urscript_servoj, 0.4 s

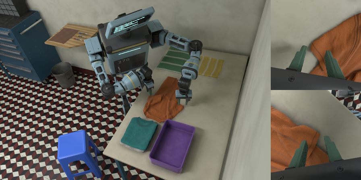R joints 92 4 -87 109 -115 99 6, 338 61 839, 5 0 -100, -99 -11 -5, 38. L joints 110 42 -98 88 -91 77 25, 550 245 839, -3 -5 -100, -36 -93 5, 42. Torso joints 414. Base. Camera 1538 -259 2118, -70 12 -70, 30 94 -13
servoj([1.6019, 0.0622, -1.5168, 1.8943, -2.0134, 1.7359, 0.1036]) # right
rq_move(166) # right
servoj([1.9204, 0.7299, -1.7160, 1.5280, -1.5862, 1.3385, 0.4311]) # left
rq_move(159) # left
set_torso([0.414])
set_base([0.000, 0.000, 0.0000])

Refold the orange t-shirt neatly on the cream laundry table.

servoj([1.5713, 0.0639, -1.5709, 1.8613, -2.0644, 1.6868, 0.1937]) # right
servoj([1.8862, 0.7169, -1.7493, 1.4965, -1.5962, 1.2725, 0.3628]) # left
set_base([0.000, 0.000, -0.0001])
